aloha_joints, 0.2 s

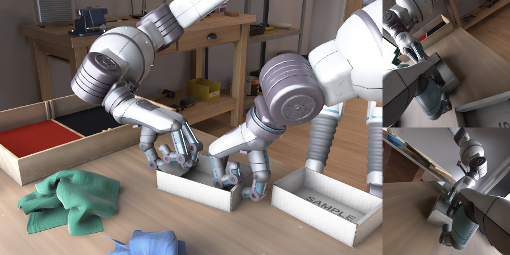R joints 41 53 -26 89 111 -70 -81, 622 -325 23, 5 32 -94, 12 94 33, 15, tips 23 33 134, 26 82 135, 8 54 92. L joints 105 10 -113 80 -70 41 132, 640 -185 5, 3 12 -99, 26 96 12, 0, tips 25 -44 132, 28 -67 133, 9 -57 76. Torso joints 483. Camera 1245 -22 401, -85 -37 -38, -40 92 0
[1.825, 0.176, -1.971, 1.392, -1.215, 0.723, 2.304, 0.00, 0.025, -0.044, 0.132, 0.028, -0.067, 0.133, 0.009, -0.057, 0.076, 0.721, 0.933, -0.450, 1.553, 1.931, -1.226, -1.409, 0.12, 0.023, 0.033, 0.134, 0.026, 0.082, 0.135, 0.008, 0.054, 0.092, 0.483]

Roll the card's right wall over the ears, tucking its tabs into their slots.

[1.816, 0.173, -1.971, 1.380, -1.211, 0.728, 2.292, 0.00, 0.025, -0.051, 0.130, 0.029, -0.063, 0.131, 0.009, -0.056, 0.078, 0.771, 0.955, -0.518, 1.597, 1.795, -1.216, -1.304, 0.10, 0.024, 0.037, 0.133, 0.026, 0.081, 0.135, 0.008, 0.054, 0.093, 0.483]
